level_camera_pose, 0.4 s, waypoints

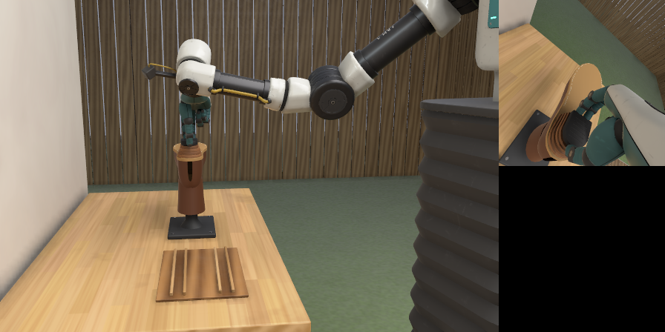R -151 178 1247, 0 100 2, -13 -2 99, 45, tips 15 16 124, 24 76 125, 6 76 125, -10 43 55, -22 42 51. Base. Camera 420, 0 20 98, 100 0 0
R462544562500600502487498599045t500500500i500500500m500500500r500500500l500500500 B500500500

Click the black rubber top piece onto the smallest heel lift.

R462545562501600502487498599030t501520497i499490498m499490497
